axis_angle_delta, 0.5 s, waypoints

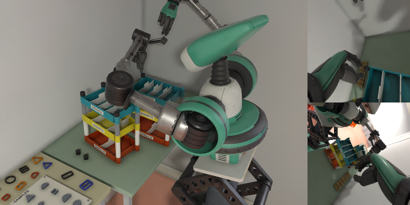R 451 -347 433, 28 17 -95, -37 93 6, 16, tips 15 31 124, 24 63 126, 6 62 126, -10 41 66, -22 39 60. L 485 -172 299, 0 0 -100, -61 79 0, 20, tips 15 -30 124, 24 -65 126, 6 -66 126, -10 -40 63, -22 -40 57. Base. Camera -197 1023 978, 38 -75 -53, -88 -47 3

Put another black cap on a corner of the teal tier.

right position: -0.1 0.1 0.0; rotation: -0.77 -0.57 -0.27 0.1; gripper: 1.6; thumb: 0.0 0.0 0.0; index: 0.0 0.0 0.0; middle: 0.0 0.0 0.0; ring: 0.0 0.0 0.0; little: 0.0 0.0 0.0
left position: 5.1 18.5 2.7; rotation: -0.01 0.00 -1.00 14.0; gripper: 3.8; thumb: 0.0 1.0 0.0; index: 0.0 -0.8 -0.1; middle: 0.0 -0.7 0.0; ring: 0.0 0.0 0.2; little: 0.0 0.1 0.2
base: 0.0 0.0 0.0
